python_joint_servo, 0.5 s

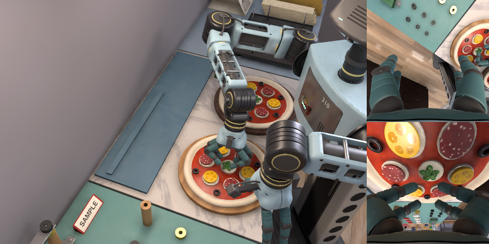R joints 100 25 -96 116 86 -68 -55, 392 45 56, 18 29 -94, -85 52 0, 31, tips 19 -23 109, 19 23 109, -19 20 108, -19 -20 108. L joints -10 135 27 96 -44 95 -66, 417 318 266, 0 0 -100, 0 -100 0, 112, tips 19 66 131, 19 -66 131, -19 -66 131, -19 66 131. Torso joints 616. Base. Camera 676 659 964, -16 -66 -73, -98 22 2
right.servo_j([1.750, 0.430, -1.667, 2.031, 1.506, -1.186, -0.955])
right.gripper.move(0.031)
right.move_thumb(0.019, -0.023, 0.109)
right.move_index(0.019, 0.023, 0.109)
right.move_middle(-0.019, 0.020, 0.108)
right.move_ring(-0.019, -0.020, 0.108)
left.servo_j([-0.177, 2.362, 0.479, 1.673, -0.772, 1.661, -1.159])
left.gripper.move(0.112)
left.move_thumb(0.019, 0.066, 0.131)
left.move_index(0.019, -0.066, 0.131)
left.move_middle(-0.019, -0.066, 0.131)
left.move_ring(-0.019, 0.066, 0.131)
torso.move(0.616)
base.move(0.000, 0.000, 0.000)

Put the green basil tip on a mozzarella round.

right.servo_j([1.818, 0.738, -1.597, 2.060, 1.686, -1.275, -1.239])
right.gripper.move(0.038)
right.move_thumb(0.019, -0.028, 0.111)
right.move_index(0.019, 0.027, 0.111)
right.move_middle(-0.019, 0.027, 0.111)
right.move_ring(-0.019, -0.027, 0.111)
left.servo_j([-0.177, 2.362, 0.480, 1.672, -0.772, 1.662, -1.159])
